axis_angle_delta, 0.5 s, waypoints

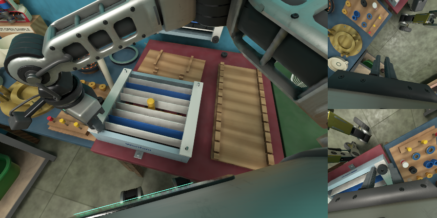R 327 130 86, 0 0 -100, 68 74 0, 37. L 340 349 277, 0 0 -100, -100 0 0, 13. Base. Head -13 57. Camera 108 -16 441, 52 -12 -84, -23 -97 0

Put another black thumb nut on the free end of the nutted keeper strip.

right position: 1.5 -3.9 2.5; rotation: 0.29 -0.08 -0.95 8.5; gripper: 4.3
base: 0.0 0.0 0.0
